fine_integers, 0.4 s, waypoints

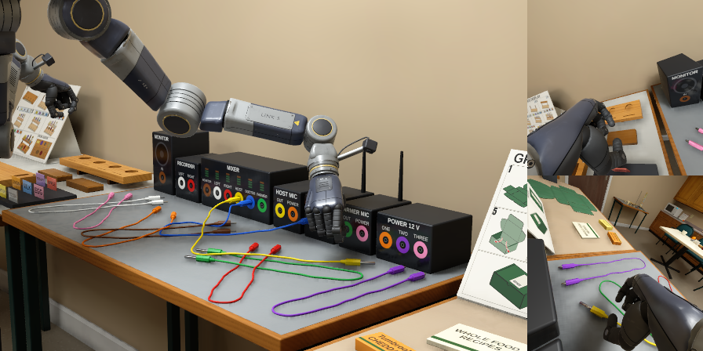R 452 -571 49, 14 -17 -98, -78 -63 0, 12, tips 18 28 107, 17 66 107, 7 43 74, -10 41 66, -21 39 60. L 356 419 213, 21 -13 -97, -92 -36 -15, 12, tips 17 -28 106, 17 -66 108, 6 -43 74, -10 -40 66, -21 -39 60. Base. Camera -678 -1670 504, 63 75 -20, 76 -64 0
45248,-57063,4896,27357,-12987,3004,1220,1773,2753,10660,1738,6602,10742,668,4344,7405,-979,4056,6596,-2105,3939,5957,35633,41938,21286,-25546,17719,-3905,1172,1742,-2805,10649,1746,-6633,10777,623,-4321,7418,-991,-4007,6605,-2149,-3921,5964,0,0,0

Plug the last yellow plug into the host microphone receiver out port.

46729,-58433,35,27259,-13219,3101,1248,1761,2755,10621,1710,6518,10756,668,4350,7420,-980,4063,6542,-2080,3941,5972,35645,41903,21296,-25550,17721,-3908,1179,1746,-2786,10657,1740,-6645,10782,619,-4326,7489,-994,-4005,6539,-2106,-3872,5899,17,1,6
